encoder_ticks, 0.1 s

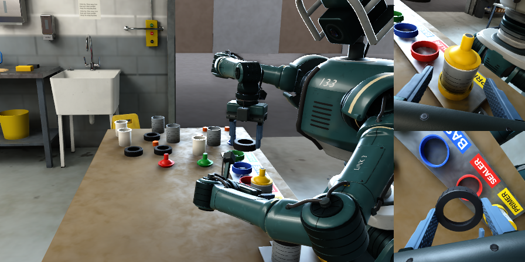R joints 98 38 -86 136 -79 92 -142, 279 -107 145, 0 -1 -100, -87 49 0, 67. L joints 60 44 -84 102 -41 74 -96, 281 53 59, -68 -66 -33, -70 72 0, 82. Torso joints 388. Base. Camera 509 903 490, -8 -95 -29, -100 8 1
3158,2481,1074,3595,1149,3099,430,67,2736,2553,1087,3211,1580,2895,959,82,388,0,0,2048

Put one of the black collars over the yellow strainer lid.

3152,2350,1080,3548,1139,3094,412,58,2736,2553,1087,3212,1580,2895,960,82,388,0,0,2048
